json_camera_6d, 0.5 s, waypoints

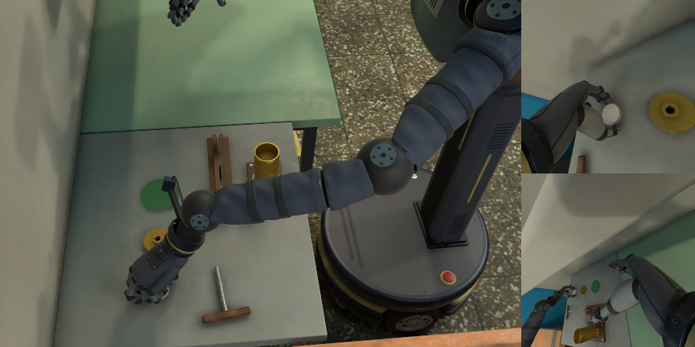R -137 -354 1304, 3 93 -37, -93 16 34, 96, tips 15 -12 123, 21 106 124, 4 106 125, -13 107 122, -28 104 102. L -198 215 1155, -1 62 78, 86 -39 32, 42, tips 15 -18 124, 24 -75 125, 7 -75 125, -10 -40 66, -21 -39 59. Camera 1057, 1 -62 -78
{"right": {"position": [-0.137, -0.354, 1.304], "rotation": [-0.373, -0.335, -0.865, -0.927, 0.165, 0.336], "gripper": 0.096, "thumb": [0.015, -0.012, 0.123], "index": [0.021, 0.106, 0.124], "middle": [0.004, 0.106, 0.125], "ring": [-0.013, 0.107, 0.122], "little": [-0.028, 0.104, 0.102]}, "left": {"position": [-0.198, 0.215, 1.155], "rotation": [-0.506, -0.679, 0.532, 0.863, -0.392, 0.320], "gripper": 0.042, "thumb": [0.015, -0.018, 0.124], "index": [0.024, -0.075, 0.125], "middle": [0.007, -0.075, 0.125], "ring": [-0.010, -0.040, 0.066], "little": [-0.021, -0.039, 0.059]}}

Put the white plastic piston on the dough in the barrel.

{"right": {"position": [-0.137, -0.354, 1.305], "rotation": [-0.373, -0.335, -0.866, -0.928, 0.164, 0.336], "gripper": 0.096, "thumb": [0.015, -0.012, 0.123], "index": [0.021, 0.106, 0.124], "middle": [0.004, 0.106, 0.125], "ring": [-0.013, 0.107, 0.122], "little": [-0.028, 0.104, 0.102]}, "left": {"position": [-0.198, 0.215, 1.155], "rotation": [-0.506, -0.679, 0.532, 0.862, -0.392, 0.320], "gripper": 0.025, "thumb": [0.015, -0.027, 0.123], "index": [0.023, -0.072, 0.125], "middle": [0.006, -0.070, 0.124], "ring": [-0.010, -0.040, 0.064], "little": [-0.021, -0.039, 0.057]}}
